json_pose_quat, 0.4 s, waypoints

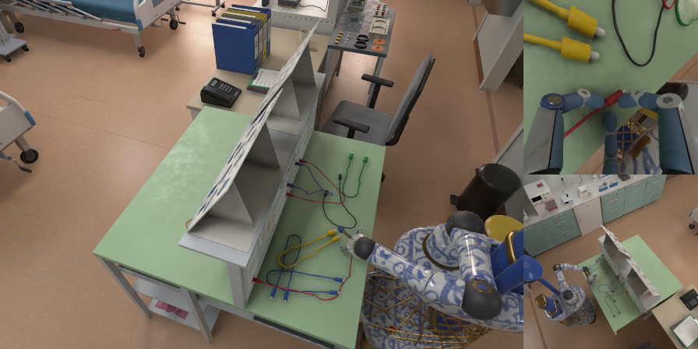R 379 50 13, 3 -55 -83, -84 -47 27, 22, tips 0 -19 133, 17 10 132, -17 10 133. Base. Camera 527 788 1185, 21 -62 -75, -95 -32 0
{"arm": {"position": [0.379, 0.050, 0.013], "rotation": [0.244, 0.842, -0.455, 0.152], "gripper": 0.022, "thumb": [0.000, -0.019, 0.133], "index": [0.017, 0.010, 0.132], "middle": [-0.017, 0.010, 0.133]}, "base": [0.000, 0.000, 0.000]}

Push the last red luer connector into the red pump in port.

{"arm": {"position": [0.379, 0.050, 0.008]}}
